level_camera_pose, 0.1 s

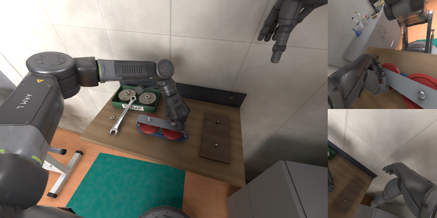R 247 150 341, 0 100 0, 24 0 97, 96, tips 15 -12 123, 21 106 124, 4 106 125, -13 107 122, -28 104 102. L 30 470 345, -1 100 0, -56 -1 83, 16, tips 17 -25 106, 17 -68 108, 7 -44 74, -10 -40 64, -22 -40 57. Base. Head 14 46. Camera 1413, -2 73 68, 100 2 0
R562537335500600500524500597096t500500500i500500500m500500500r500500500l500500500 L508617336499600500444499583016t500500500i500500500m500500500r500500500l500500500 B500500500 E500500

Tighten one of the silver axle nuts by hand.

L508617337500600500410500545016r500500501l500500501
